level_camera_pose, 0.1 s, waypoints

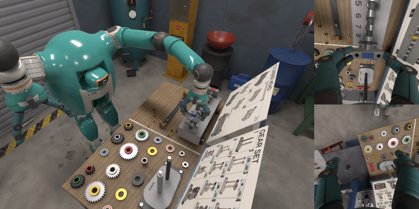R -337 424 347, 0 100 0, 69 0 73, 126, tips 0 -75 146, 12 74 147, -12 74 147. L 175 615 567, -2 100 0, 86 1 -50, 68, tips 0 46 145, 12 -39 147, -12 -39 147. Base. Camera 1629, 1 70 72, 100 -1 0
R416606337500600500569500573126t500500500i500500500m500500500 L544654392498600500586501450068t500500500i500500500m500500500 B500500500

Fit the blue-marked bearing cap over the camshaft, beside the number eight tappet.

L544656391499600500585501447052t500495500i500504500m500505499
